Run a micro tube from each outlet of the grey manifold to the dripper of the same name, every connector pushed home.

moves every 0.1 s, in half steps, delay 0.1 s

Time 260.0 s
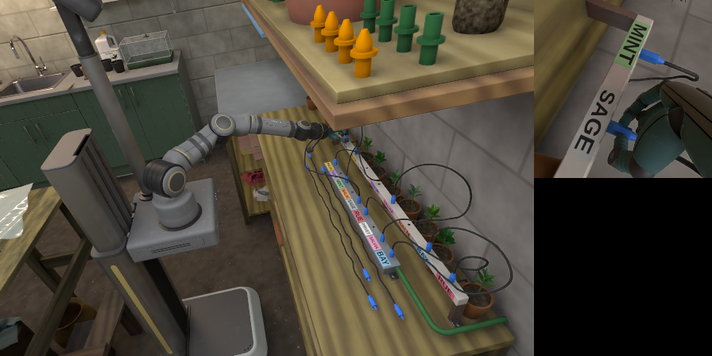C536 R560674537584547473534493594003t511528589i515550592m505538553e443627501

R478494505t500494501i499506499m500500501
R463486510501500503500t502495501m500499505
R442468511503500511500t503497501i500503500m500498506
R428452510508502521500m500499506
R428436503517506527500t502501500m500500505
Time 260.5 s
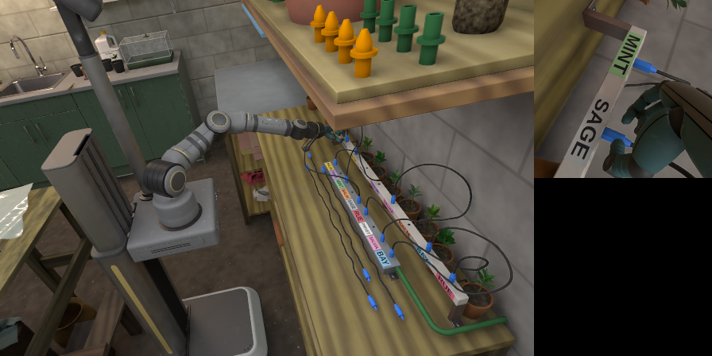C536 R555673539583548473534493594011t512522590i514556591m505536557e438624503

R436426494525512532500t501501500
R446420488530518532500
R452414482532520532500m500500501
R453412481532520532500
R454414479532520532500
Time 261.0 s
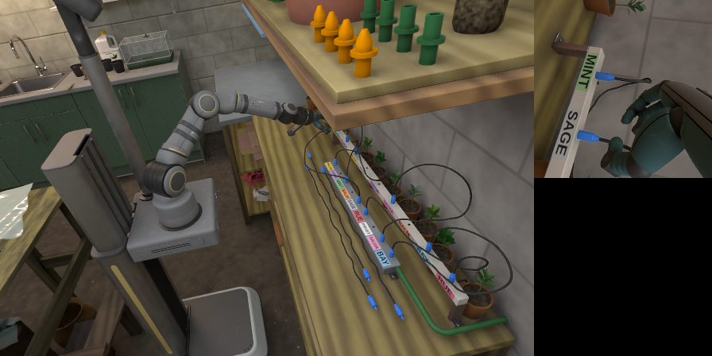C536 R543660538570567476544485589010t514523590i515556592m505536562e434600494

R454416476534520533500
R451418472532520532500
R446424469532520532500
R441434466532522532500
R438460460534522533500
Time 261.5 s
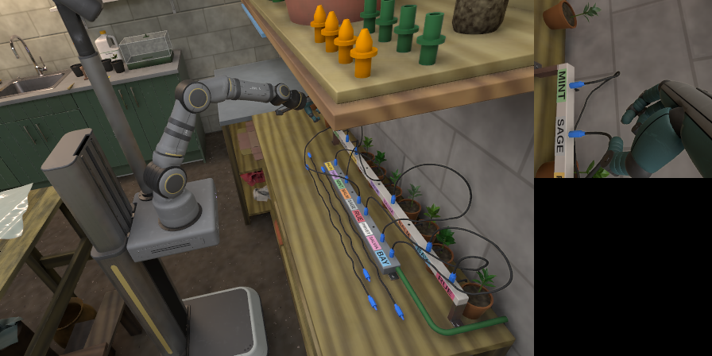C536 R532644534551585486560477577010t514523590i515556592m505536562e432585477

R437488457534522533500
R448526459534522533500
R461556464532520532500
R477578472532520532500
R488588478532520532500
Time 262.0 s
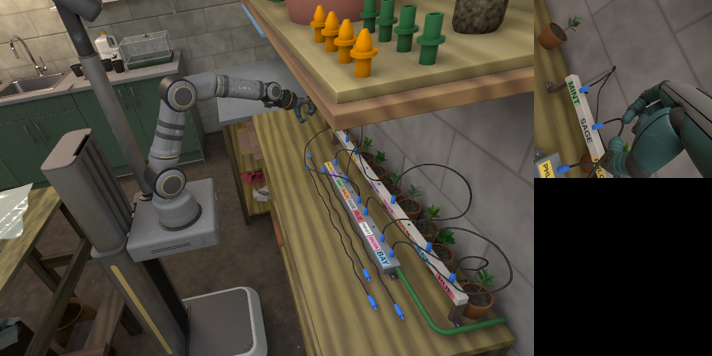C536 R520643527530595501575475561010t514523590i515556592m505536562e426578467

R497592482532522532500
R501594484532522532500
R502596485532522532500
R504596486534522533500
R504594486534522533500
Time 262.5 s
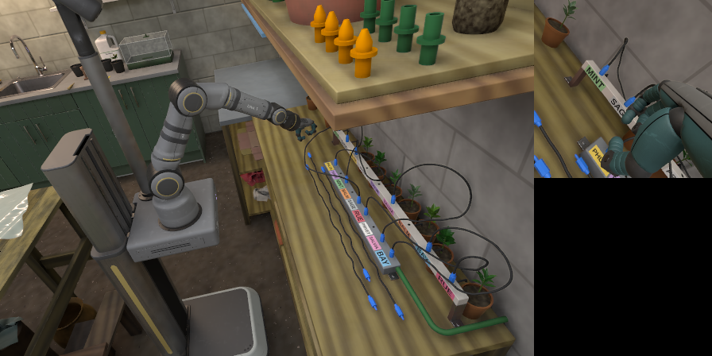C536 R518661524511597520588481544010t514523590i515556592m505536562e435581463

R503594488534522533500
R503594488535520531500
R503592488533520530500
R503586488531518526500
R502574489524516522500
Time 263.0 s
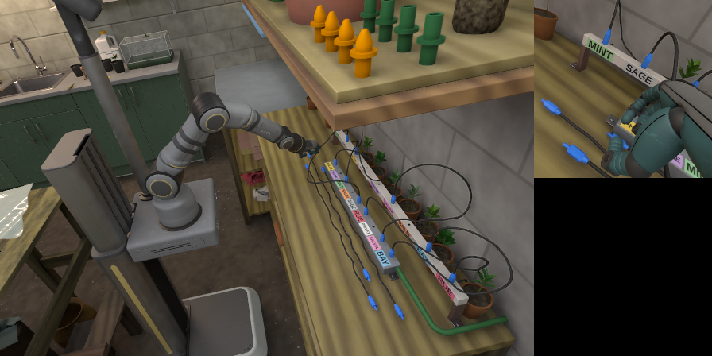C536 R518681522495591541596493527010t514523590i515556592m505536562e450592454

R501550494
R500526496507506507500
hold
hold
R500500500
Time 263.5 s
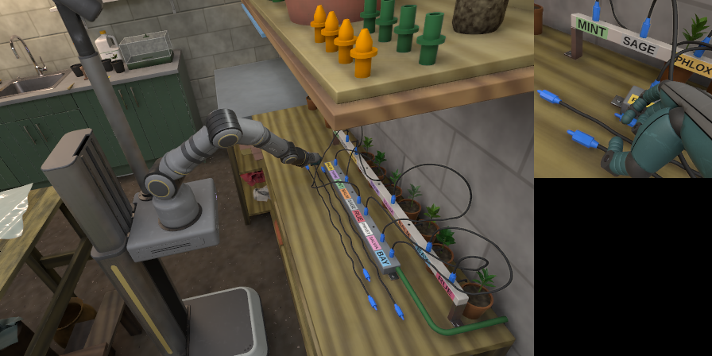C536 R518690522490585552598499520010t514523590i515556592m505536562e457600448

hold
R499502502
R496512518
R492524535
R490538548502498501500
R491548546
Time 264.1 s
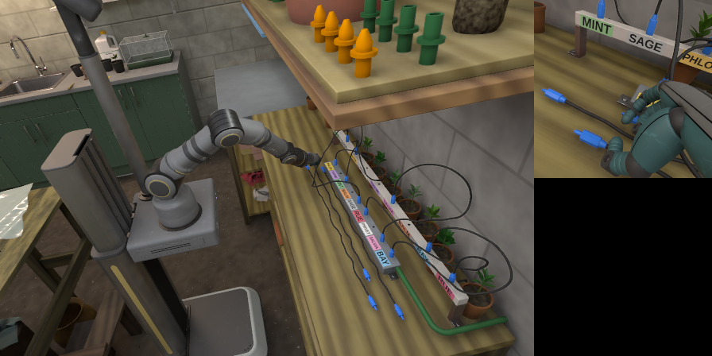C536 R517693525490585552598500520010t514523590i515556592m505536562e457601450

R492548533
R494542517
R498526508
R499514502
hold
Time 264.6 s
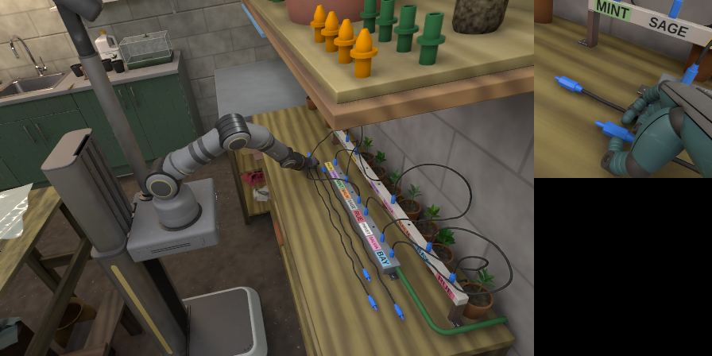C536 R516701530489585552598500520010t514523590i515556592m505536562e461607455

hold
hold
hold
Ri499500500m500500501
Rt500504500i500495500
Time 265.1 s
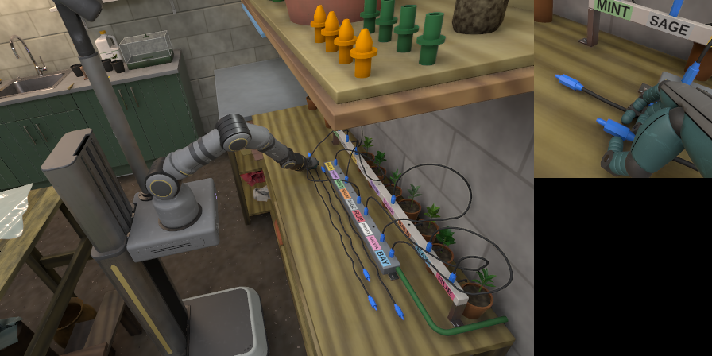C536 R516701530489585552598500520010t514523590i515556592m505536562e461608455

R499500497503500502500
R499500497506500501500t500504500
Ri501495500
Ri500495500
R500500500502500501500t500497500i501495500
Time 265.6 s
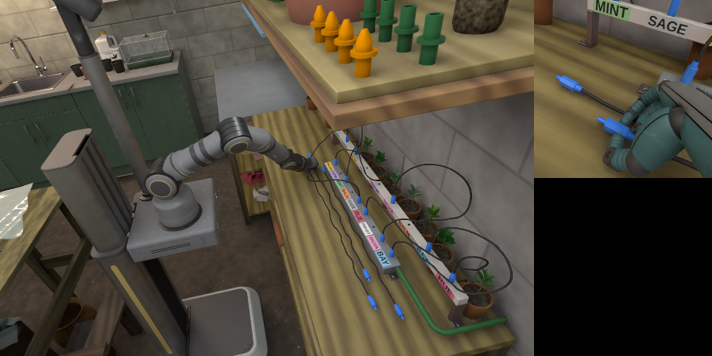C536 R516701530489583554598500520004t514527590i515551592m505536563e462609453

Rt501505497i501493496m500500499
Rt502514493i503486491m500500497
R500492500500498500500t503521488i504482486
R501478498498498496500i504483488m500500497
R501462498492494490500m500500497
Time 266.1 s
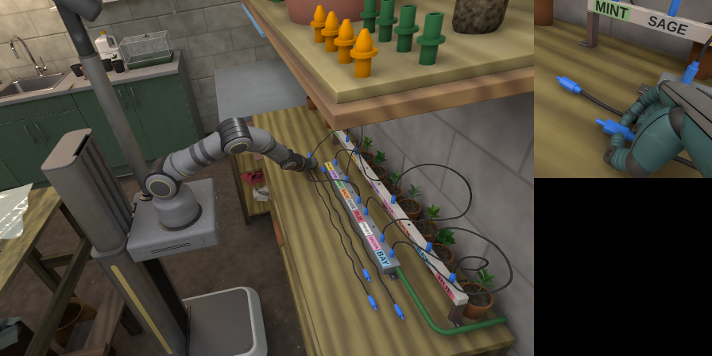C536 R516701530489583554598500521002t515528590i515548591m505536560e462609452

R501454498484488481500i504482488
R502452497476482474500m500500497
R506452494470478468500i504482487
R510454492469476467500
R513456487469476467500m500500498
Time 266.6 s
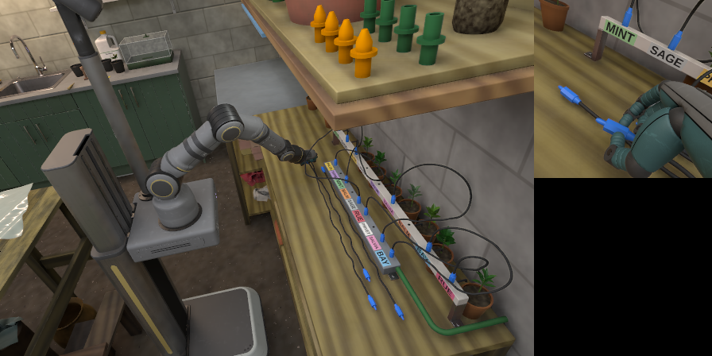C536 R517692529497591542594489531001t515528590i515548592m506536556e457601457

R515460483469476467500
R517464480469476467500
R520466479468476464500m500501498
R521468478468478464500
R522472476470478465500
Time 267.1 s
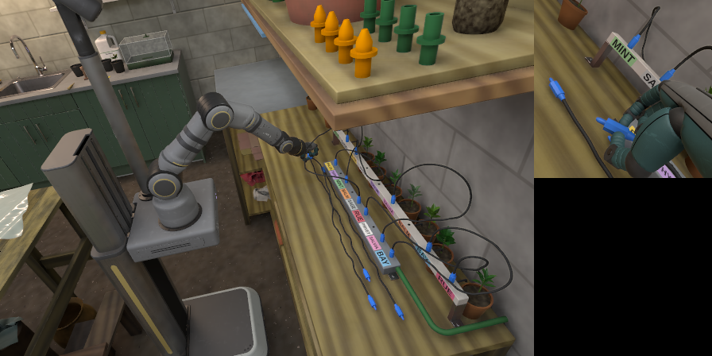C536 R521685525514597522583477550001t515529590i515548592m506537553e450593463

R523474474469478467500
R524476472469476467500
R524478472469476467500
R525480471470476465500
R525484471470478465500
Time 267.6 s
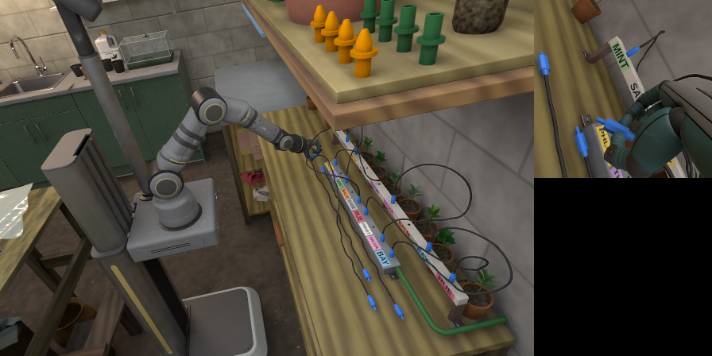C536 R526680520534594504568472568001t515529590i515548592m506537553e446590466

R526488469470478465500
R526494469469476467500
R529498468469476467500
R530504469470476465500
R531508472470478465500
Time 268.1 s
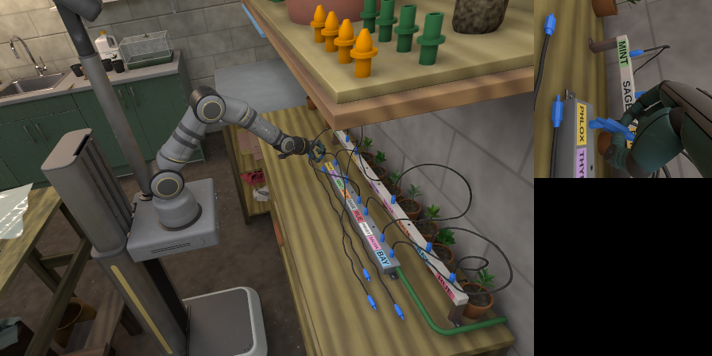C536 R532678514555583492549475584001t515529590i515548592m506537553e445590468

R534510476470478465500
R536510480470476465500
R537512483467476466500
R540514485469476467500
R540514489470476465500
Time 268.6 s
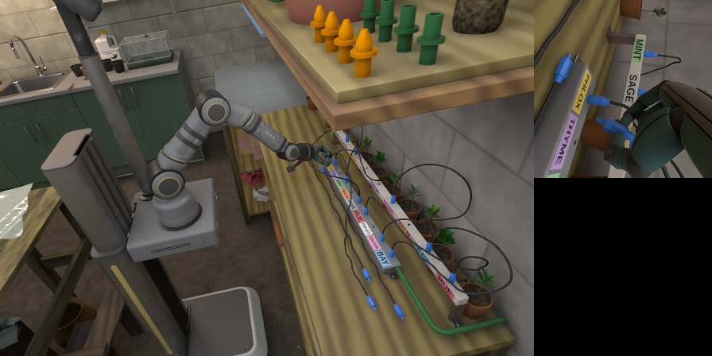C536 R539680509575565487529485594001t515529590i515548592m506537553e447594471

R540516489472478466500
R541516490472480469500
R536514491478484475500
R525508494
hold
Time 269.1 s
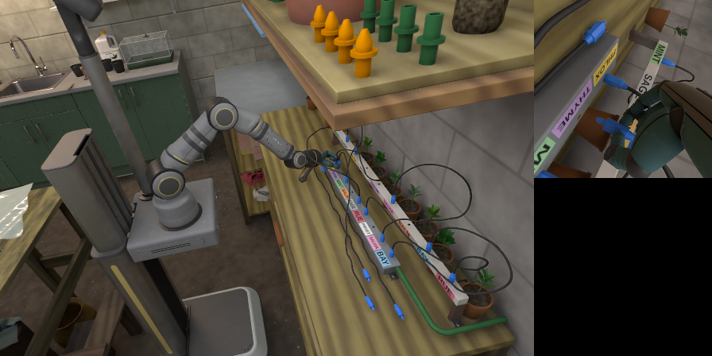C536 R547682507588546488514499599001t515529590i515548592m506537553e452601474

hold
hold
hold
hold
hold
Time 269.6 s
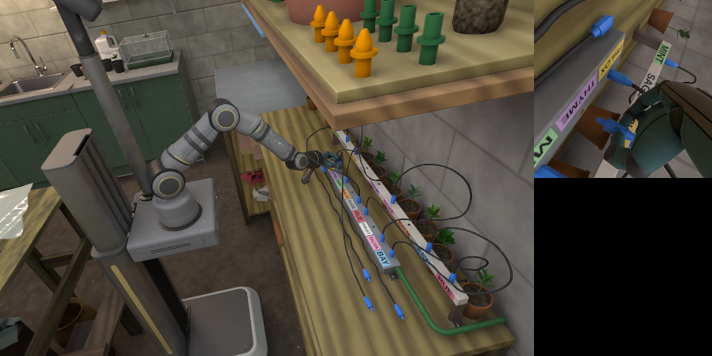C536 R549683507589544488513500599001t515529590i515548592m506537553e453602474

hold
hold
hold
R501508498
R499516497501498503500
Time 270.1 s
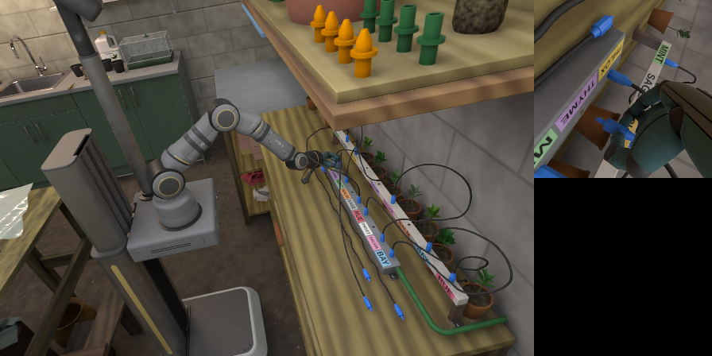C536 R548683507589544488513500599001t515529590i515548592m506537553e453602474

R500520496
R501520498
R501518498
R501516498
R499518497
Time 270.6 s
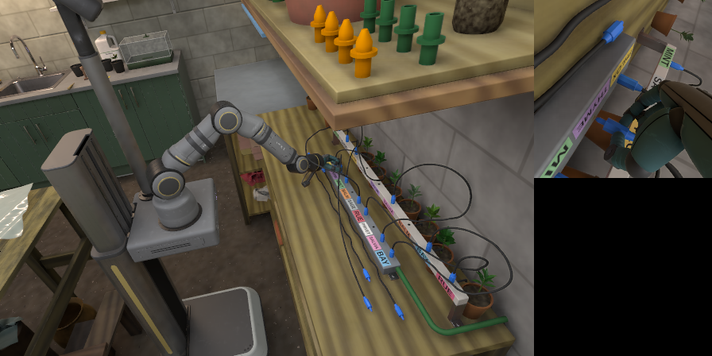C536 R549687507589545489512500599001t515529590i515548592m506537553e454604474

R499520497
R499518497
hold
R501512498
hold
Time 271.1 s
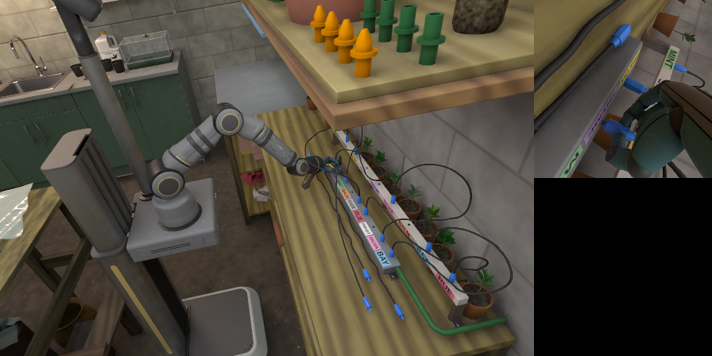C536 R549689507589544489512500599001t514529590i515549592m506537553e455606475

hold
R502512497503500502500
R501516494507500504500t505522486i505479483
R502522492509502505500t505523485i505478482
R502524492509502505500
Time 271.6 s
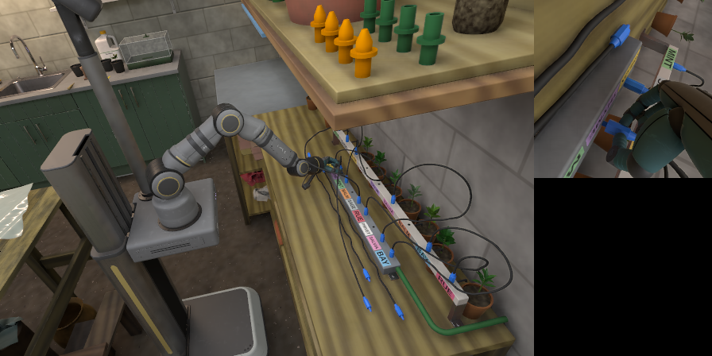C536 R549689507589545490512497599001t513529590i515549592m506537553e455607474

R502526492
R502528492503500502500
R501530491
R500530493501500503500
R500528493
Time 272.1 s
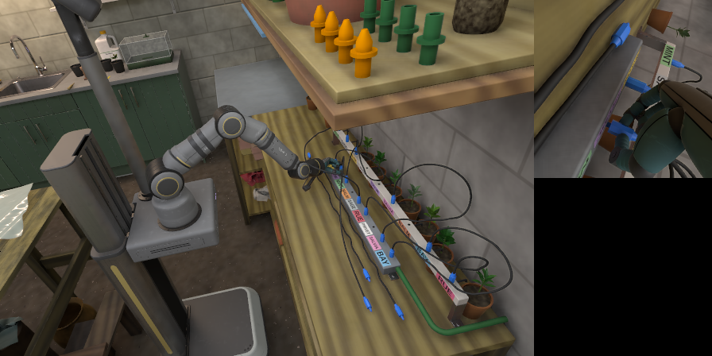C536 R549691506588546492512493599001t511530589i515549592m506537553e457608473

hold
hold
hold
hold
hold
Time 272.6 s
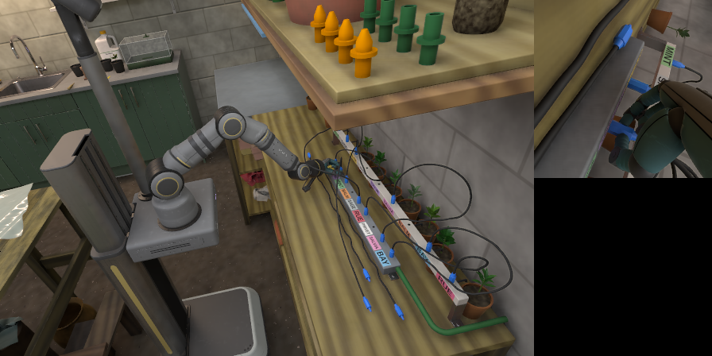C536 R549691506588546493512492599001t511530589i515549591m506537553e457609473

hold
hold
R500512496t504512494i503487493
R499504497t499500500i500499500
R499502497t500499500i500501500
R501502498t500498500i500501500
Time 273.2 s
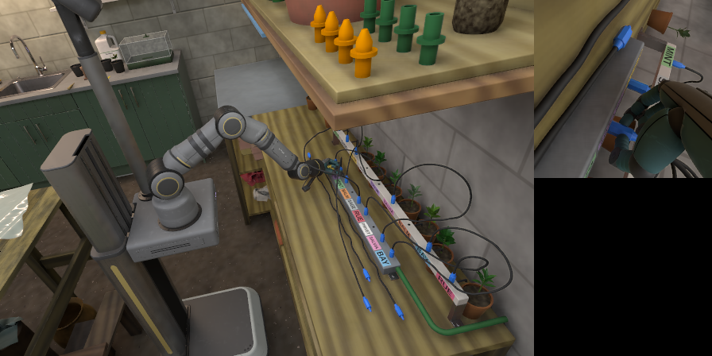C536 R548691506588547492513493599002t510529589i515550592m506537553e457608473

R498500499t501498500i500501500
R491498499t501497500i500502500
R476494501t502494501i500505499m500499504
R460486504t503496501i500506499m500500505
R437470503503500511500t503498501i500503500m500500505
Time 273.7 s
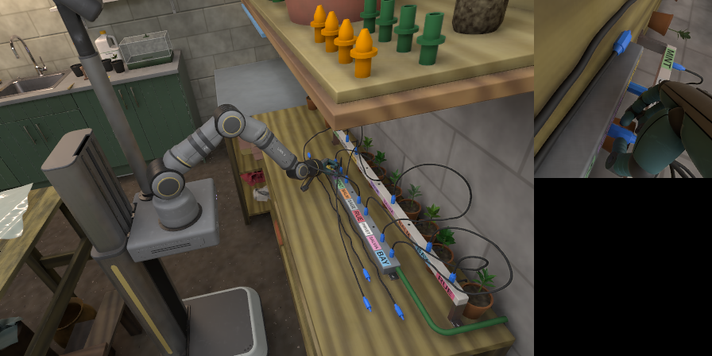C536 R546691507588547492513494599009t511524590i515554591m506537555e456607473

R423450500504502521500m500500505
R426422487504508521500m500500505
R434396474504514517500
R445380464504520512500
R449370457505524510500
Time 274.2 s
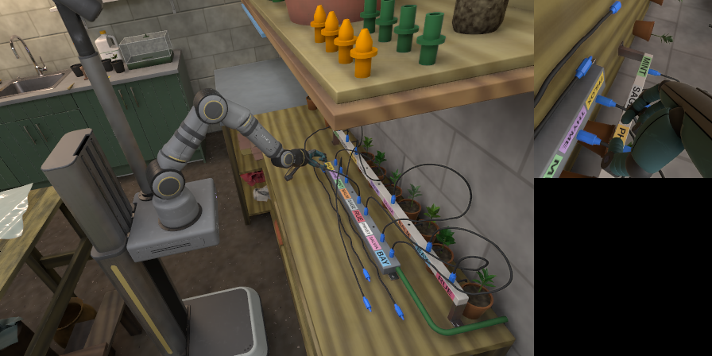C536 R533678505582556489518493598011t514523590i515556592m506537562e446592471

R450368455505526510500
R452368452506526509500
R455370444506526509500t501500500
R463378430506526509500
R474394409506524509500
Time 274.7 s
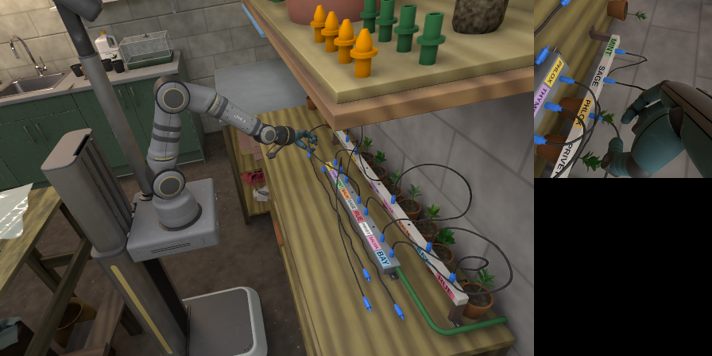C536 R523652496576561478535490593011t514523590i515556592m506537562e424576461

R485416390504524509500
R503442373504526509500
R515464361504526509500
R525482356505526508500
R529492353505526508500
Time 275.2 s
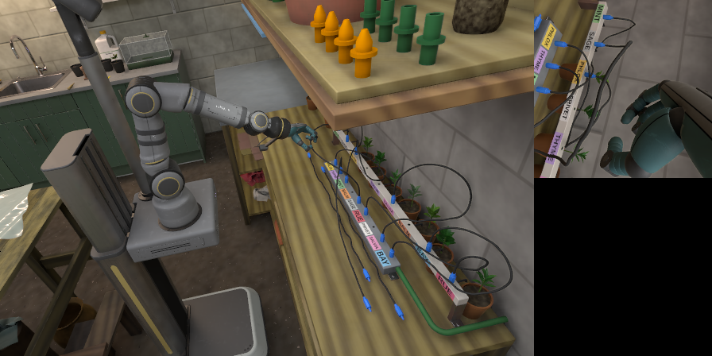C536 R521638473568567468550490586011t515523590i515556592m506537562e410572451

R529496353505526508500
R530498352504526509500
R529498353505526510500
R529500353505526510500
R529500353505526508500
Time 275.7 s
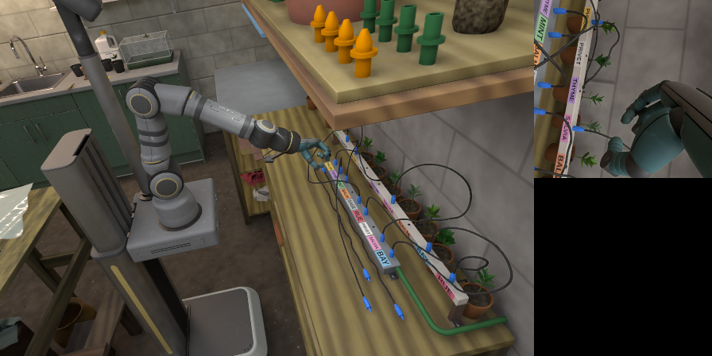C536 R526637443557571460565490575011t515523590i515556592m506537562e412572449

R531500355505526508500
R531498355505526508500
R531500355505526508500e569524502
R530500356505526508500
R530504356505524508500
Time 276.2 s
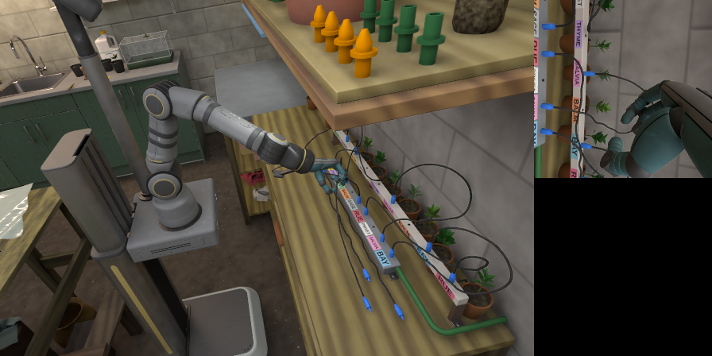C536 R531638414546576454578491562011t515523590i515556592m506537562e423575449

R530516359505524508500
R530536363505526508500
R528564379505526508500
R525590398505526508500
R522612422505524508500
